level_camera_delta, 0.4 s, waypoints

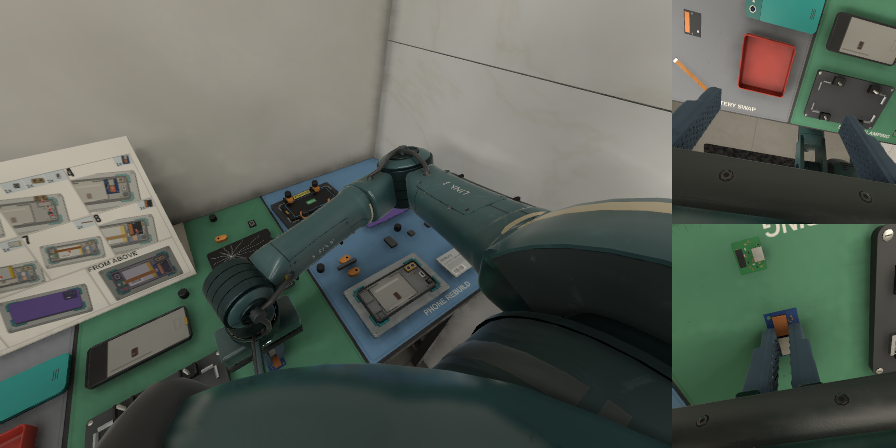R -109 468 151, 1 100 1, -85 1 -53, 11. L -449 210 24, 0 100 0, 85 0 53, 110. Base. Head -32 45. Camera 482, 0 71 71, 100 0 0

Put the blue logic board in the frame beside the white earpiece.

R503465503500500500498 E501500
